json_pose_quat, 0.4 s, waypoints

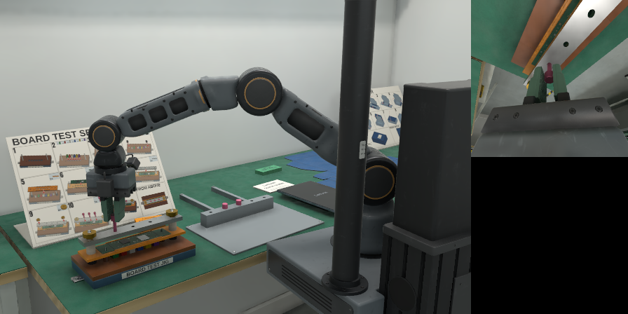R 327 511 931, 0 0 -100, -58 -82 0, 15. Base. Camera -693 756 1322, 85 -47 -25, -48 -88 -1
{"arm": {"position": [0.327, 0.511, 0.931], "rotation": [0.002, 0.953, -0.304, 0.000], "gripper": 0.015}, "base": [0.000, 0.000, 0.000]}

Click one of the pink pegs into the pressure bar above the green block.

{"arm": {"position": [0.327, 0.511, 0.914], "gripper": 0.007}}
